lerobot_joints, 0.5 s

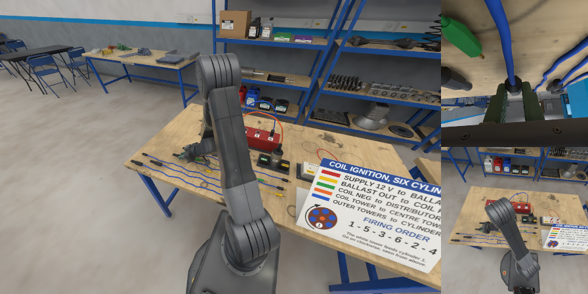R joints -41 47 97 96 39 46, 355 448 32, -2 81 -59, -100 -2 0, 19. Torso joints 453. Base. Head 22 44. Camera -92 32 658, 67 26 -70, 37 -93 0
{"j1.pos": -40.8, "j2.pos": 47.1, "j3.pos": 96.8, "j4.pos": 96.2, "j5.pos": 38.9, "j6.pos": 46.4, "grip.pos": 17, "t1.pos": 453.3, "forward.pos": 0.0, "left.pos": 0.0, "turn_left.pos": 0.0, "pan.pos": 21.6, "tilt.pos": 44.2}

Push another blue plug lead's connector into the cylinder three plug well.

{"j1.pos": -40.7, "j2.pos": 44.1, "j3.pos": 97.5, "j4.pos": 93.1, "j5.pos": 38.7, "j6.pos": 50.3, "grip.pos": 0, "t1.pos": 453.3, "forward.pos": 0.0, "left.pos": -0.2, "turn_left.pos": 0.0, "pan.pos": 21.6, "tilt.pos": 44.2}
